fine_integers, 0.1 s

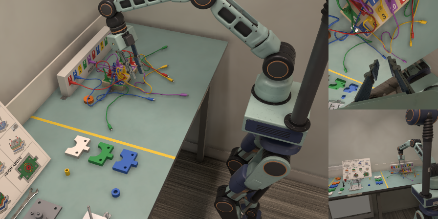R 559 81 1052, -34 4 -94, -39 -92 11, 32. Base. Camera 27 1138 1928, 27 -69 -68, -93 -36 0
55914,8145,105154,29914,-6332,-5389,3167,0,0,0

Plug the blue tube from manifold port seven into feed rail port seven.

53788,8933,103153,29885,-2060,-8259,4770,7,0,1
